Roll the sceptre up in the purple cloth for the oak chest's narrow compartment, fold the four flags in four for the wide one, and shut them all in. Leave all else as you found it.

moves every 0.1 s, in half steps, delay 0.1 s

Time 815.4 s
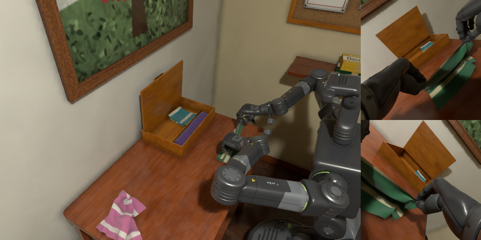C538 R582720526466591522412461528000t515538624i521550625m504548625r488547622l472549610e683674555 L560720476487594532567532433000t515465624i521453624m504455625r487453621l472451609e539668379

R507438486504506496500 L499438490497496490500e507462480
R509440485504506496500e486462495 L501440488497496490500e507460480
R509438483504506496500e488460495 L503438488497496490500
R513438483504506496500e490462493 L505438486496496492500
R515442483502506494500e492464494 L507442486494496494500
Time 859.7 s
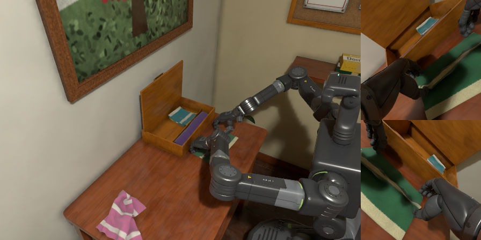C538 R560741530494600499408495539050t515514624i521579625m504580625r487580621l473582609e654670553 L529741488501600510570506429042t515481625i521424625m504424625r488424621l472421609e539676388

R504482500500488500500t501513499i500494500m500497500 L506488500498498500500t500499500i500502500m500502500r500502500l500502500e504486508
R508472504500484500500t501520497i500490499m500495499r500495500l500495500 L510480503498496500500
R510466505500478500500i500490499m500494499r500496500l500497500 L512476503496496500500
R510470505500474500500t499492501i500503500m500500501r500502500l500503500 L518482501496494500500
R508472504500470498500m500502501r500504500 L520484503498494500500
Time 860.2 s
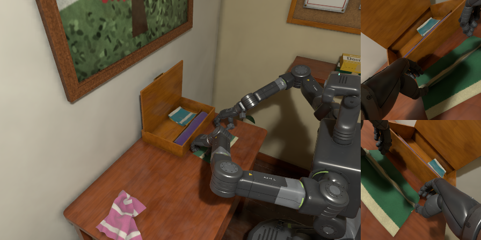C538 R561736531495600498404495528024t516533622i521569625m504574624r487573621l473575609e659668553 L531738488501600508572505431038t515479624i521427625m504426625r488426621l472424609e540673390

R506480504502474498500 L518490503500496500500
L510494501500498500500
hold
hold
R502494498500494500500 L506498498
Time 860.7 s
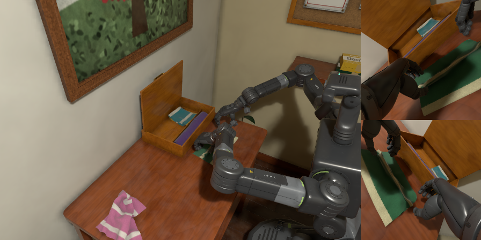C538 R563733532496600498401496512043t515518624i521576625m504576626r487577621l473579609e662667554 L534736489501600507574504433038t515480624i521427625m504426625r488426621l472424609e541672392

R504490498502486498500 L514496499500498500500
R506486500502478498500 L522496501500496500500
R508482502502470498500 L526496502498494500500
R508482502502468498500 L528496502498494500500
R506482500502468496500 L528496502498494500500
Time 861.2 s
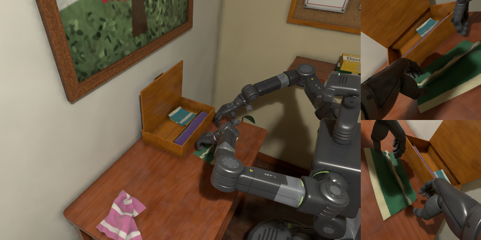C538 R564731533497600499400497497043t515518624i521576625m504576626r487577621l473579609e664667554 L538736489500600506576504435038t515480624i521427625m504426625r488426621l472424609e541671394

R506484500502468496500 L526498502498494500500
R506482498500466498500 L524500501
R506486498500468498500 L518506501500498500500
R506488498500468500500 L510512499
R504488498502468500500e490504499 L502518496
